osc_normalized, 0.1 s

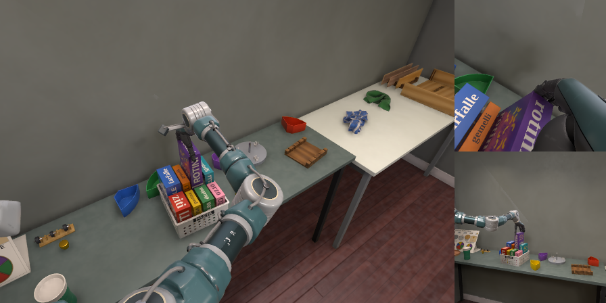R 702 -297 281, 0 -2 -100, 97 23 -1, 96, tips 15 -14 122, 21 107 123, 4 106 125, -12 107 122, -28 101 104. Base. Camera -78 -241 921, 74 -20 -65, -26 -96 -1

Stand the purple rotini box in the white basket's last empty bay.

[0.002, -0.002, -0.017, 0.000, 0.000, 0.000, -0.89, 0.000, 0.000, 0.000, 0.000, 0.000, 0.000, 0.000, 0.000, 0.000, 0.000, 0.000, 0.000, 0.000, 0.000, 0.000, 0.000, 0.000, 0.000]
